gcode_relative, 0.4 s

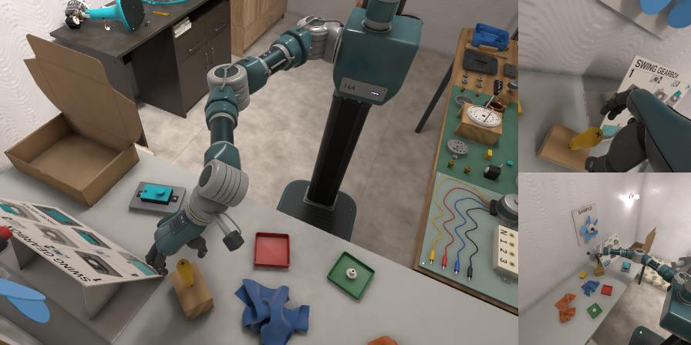R 760 -236 989, 0 0 -100, 71 -71 0, 66, tips 15 6 125, 24 86 125, 6 87 125, -10 41 66, -21 39 60. Base. Camera 1000 -4 1645, -62 -20 -76, -36 93 5

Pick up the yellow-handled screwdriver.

G91 G1 X0.4 Y0.5 Z-31.4 A0.0 B0.1 C0.5 S52.8
M100 (thumb) 0.2 5.3 0.0
M100 (index) -0.1 -7.6 0.0
M100 (middle) -0.1 -7.5 0.0
